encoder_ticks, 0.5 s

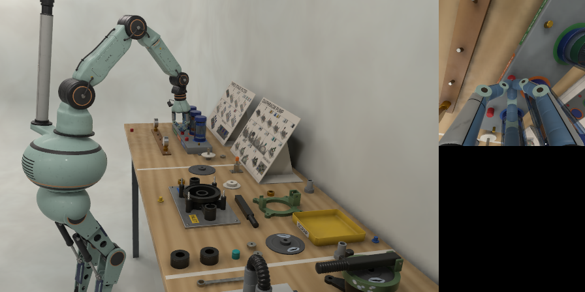R joints 5 31 102 -3 35 26, 506 -54 67, 8 -4 -100, 87 -48 9, 0, tips 0 -6 147, 7 4 147, -7 4 147. Torso joints 289. Base. Camera -839 -1660 641, 68 67 -30, 71 -70 5
2104,2402,3209,2019,2451,2343,0,0,-6,147,7,4,147,-7,4,147,289,0,0,2048

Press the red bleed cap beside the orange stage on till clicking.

2104,2387,3206,2019,2471,2342,15,0,-18,147,15,9,147,-15,9,147,289,0,0,2048
